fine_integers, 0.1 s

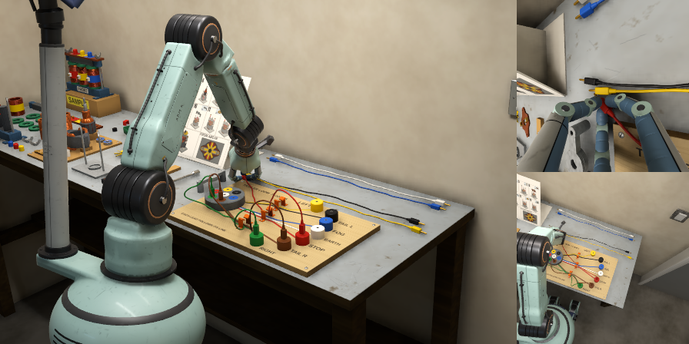R 520 135 17, 47 42 -78, -57 -53 -63, 9, tips 0 -10 147, 12 6 147, -12 6 147. Base. Camera -943 -977 782, 75 54 -38, 57 -82 -5
51966,13466,1729,-22913,10071,-3648,877,0,-1030,14656,1200,560,14676,-1239,563,14660,0,0,0

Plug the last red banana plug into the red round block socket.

51977,13473,1645,-22931,10071,-3641,0,0,-128,14077,-438,-300,13782,351,-190,13810,-2,-5,-1
